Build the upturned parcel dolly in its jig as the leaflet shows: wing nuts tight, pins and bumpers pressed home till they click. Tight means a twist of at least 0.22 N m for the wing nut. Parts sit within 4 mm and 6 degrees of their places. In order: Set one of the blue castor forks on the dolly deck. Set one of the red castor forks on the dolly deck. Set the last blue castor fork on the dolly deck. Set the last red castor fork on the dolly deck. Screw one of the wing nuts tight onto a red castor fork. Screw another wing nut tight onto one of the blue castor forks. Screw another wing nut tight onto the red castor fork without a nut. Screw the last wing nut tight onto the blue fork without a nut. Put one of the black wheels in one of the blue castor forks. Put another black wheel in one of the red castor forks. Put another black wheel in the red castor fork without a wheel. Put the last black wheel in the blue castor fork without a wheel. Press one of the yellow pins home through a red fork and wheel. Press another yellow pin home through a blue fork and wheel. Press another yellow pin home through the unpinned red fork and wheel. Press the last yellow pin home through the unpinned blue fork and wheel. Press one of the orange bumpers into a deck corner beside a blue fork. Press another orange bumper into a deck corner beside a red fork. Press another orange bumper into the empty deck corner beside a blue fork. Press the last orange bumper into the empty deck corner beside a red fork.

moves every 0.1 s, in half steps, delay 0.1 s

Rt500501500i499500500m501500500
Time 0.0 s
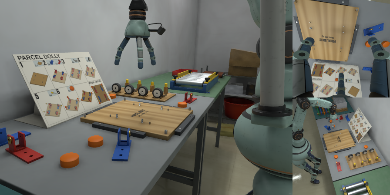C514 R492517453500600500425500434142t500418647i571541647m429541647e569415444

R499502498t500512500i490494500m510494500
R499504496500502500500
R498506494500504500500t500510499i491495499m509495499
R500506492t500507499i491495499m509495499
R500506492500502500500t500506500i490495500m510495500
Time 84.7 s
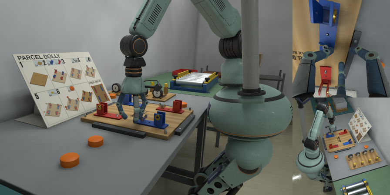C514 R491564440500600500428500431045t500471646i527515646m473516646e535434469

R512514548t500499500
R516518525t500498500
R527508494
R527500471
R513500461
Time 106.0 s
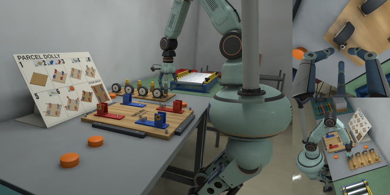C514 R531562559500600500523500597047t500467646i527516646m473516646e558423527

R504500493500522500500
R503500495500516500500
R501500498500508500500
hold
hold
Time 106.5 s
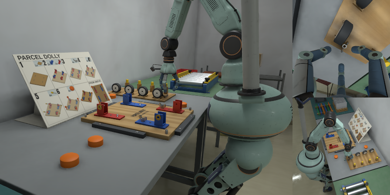C514 R532562557500600500539500592060t500462646i533519646m468519646e558423527

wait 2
R500504500
R500510500
R500516500
R500522500
R500528500
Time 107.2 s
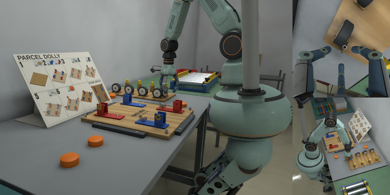C514 R532565557500600500539500592060t500462646i533519646m468519646e557424528

R500528500
R500522500
R500514500
R500510500
R500510500t500504500i497498500m504498500
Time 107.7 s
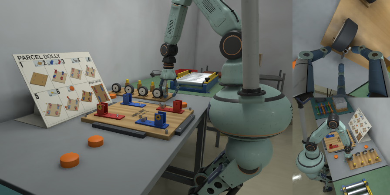C514 R532571557500600500539500592060t500462646i533519646m468519646e553428531

R500508500
R500506500t500504500i497498500m504498500
R500504500t500504500i497498500m504498500
R498502501t500504500i497498500m504498500
R499500502t500504500i497498500m504497500
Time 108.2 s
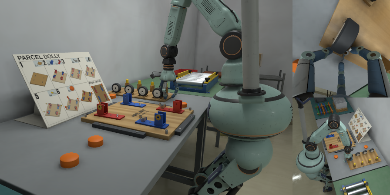C514 R532573557500600500539500592049t500468646i529517646m473516646e552429532

Rt500504500i497498500m504497500
R498500501t500504500i497498500m504497500
R498500501t500504500i497498500m504498500
Rt500504500i497498500m504498500
Rt500504500i497498500m504498500
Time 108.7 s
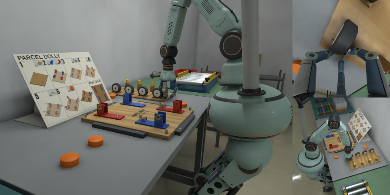C514 R531573557500600500539500592037t500474646i525514646m478513646e552429533

R499500502t500504500i497498500m504498500
Rt500504500i501501500m504498500
Rt500504500m504498500
Rt500504500m504498500
R498500501t500504500m499500500
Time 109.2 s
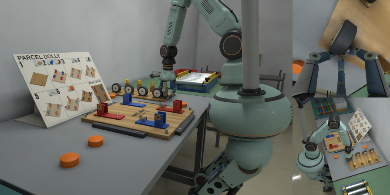C514 R531573557500600500539500592029t500481646i524514646m483510647e552429533

Rt500504501i501500501m499500500
Rt500504501
Rt500505500i501500500
Rt500506500
Rt500506500
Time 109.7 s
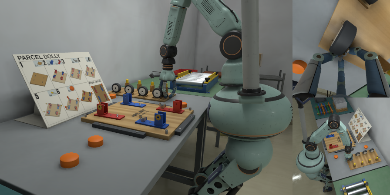C514 R531572557500600500539500592026t500487647i525514647m482510647e552429533

Rt500506499
R501502502t500507499
Rt500503498i497499499m504498498
R502502501500502500500t500505497i492496498m509495497
Rt500507496i488494496m512493495
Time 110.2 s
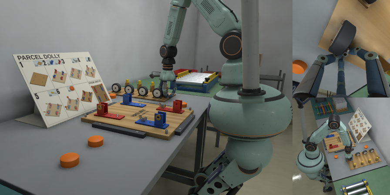C514 R531573558500600500539500592019t500494646i524514646m484509646e552429533

R500500500i490494496m510494495
Ri490494496m508497496
Rt500504498i491495497
Rt500498500i492496498m502500499
R500498500t500488501i495497499m496503501
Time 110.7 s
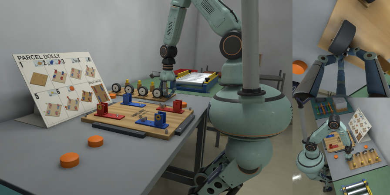C514 R531573558500600500540500592012t500497644i523513646m489506644e552429533

Rt500481502i497498500m492506502
Rt500482502i498499501m491506503
Rm494504502
Rt500497500
hold
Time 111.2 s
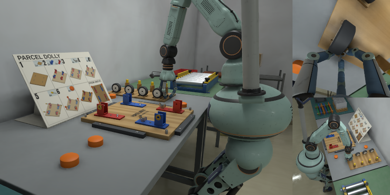C514 R531572558500600500540500592030t500476647i520511647m480512647e552429533

R500498500
R500496500
R500496500
R500494500
R500490500
R500480500
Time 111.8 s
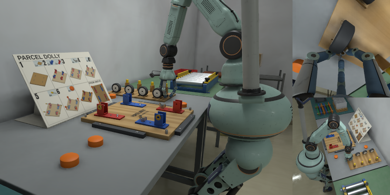C514 R531571558500600500540500592030t500477646i520511647m480512647e553429532

R500472500
R500470500
R500472500
R500478500
R501486502
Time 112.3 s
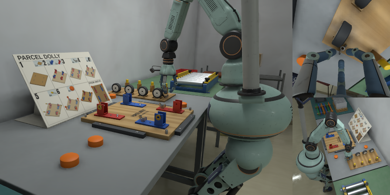C514 R531564558500600500540500592030t500477646i520511647m480512647e557424528

hold
hold
hold
R499496498500502500500t500492500i507504500m493504500
R499492498500506500500
R498490499501508502500
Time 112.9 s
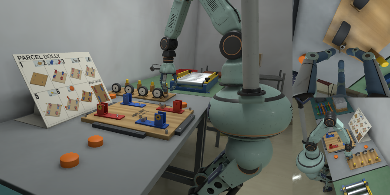C514 R531562558500600500541500591037t500473646i523513647m477513647e558423527

R498490499501508502500
hold
hold
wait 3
R500502500
R500506500
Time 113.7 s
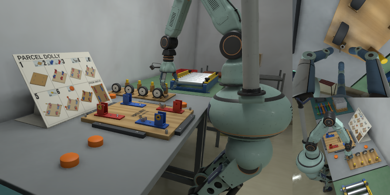C514 R531561557499600500545500589046t500469646i527515647m473516647e559422526

R499510498
R499512498
R500512500
R502510499
R502510499
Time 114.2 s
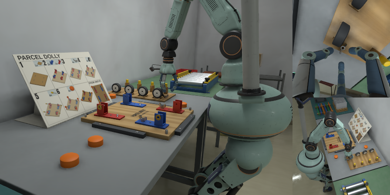C514 R531563557499600500545500589046t500469646i527515647m473516647e557423527

R500512500
R500512500
R500512500
R500512500
R500510500
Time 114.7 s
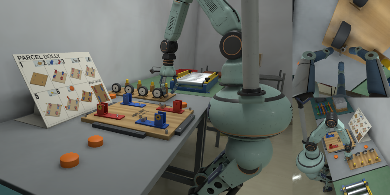C514 R531566557499600500545500589046t500469646i527515647m473516647e556425529

R500510500
R500512500
R500512500
R500510500
R500510500
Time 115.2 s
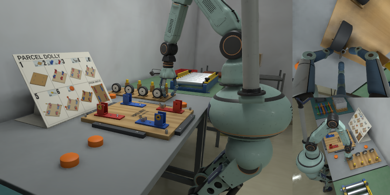C514 R531569557499600500545500589046t500469646i527515647m473516647e554427531

R500508500
hold
hold
R500504500
R500508500t500504500i495497500m505497500
